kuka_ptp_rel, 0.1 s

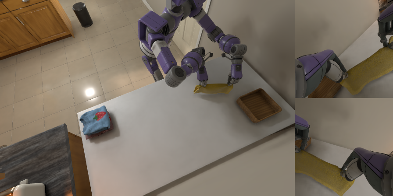R joints 101 33 -106 129 34 -115 146, 436 -126 949, 27 -2 -96, 64 -74 19, 0, tips 14 40 123, 16 56 125, 6 45 63, -10 43 56. L joints 64 18 -39 91 50 -66 -9, 565 -16 949, 10 -18 -98, -63 75 -20, 0, tips 16 -40 123, 16 -56 124, 7 -45 62, -10 -43 56. Torso joints 468. Base. Camera 565 -756 1833, -37 30 -88, 75 66 -9

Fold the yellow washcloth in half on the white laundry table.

R: PTP_REL {A1 -0.12, A2 1.35, A3 -0.30, A4 0.46, A5 -0.64, A6 0.11, A7 -0.10}
L: PTP_REL {A1 0.15, A2 -0.99, A3 -0.46, A4 -0.65, A5 -0.26, A6 0.55, A7 -0.38}
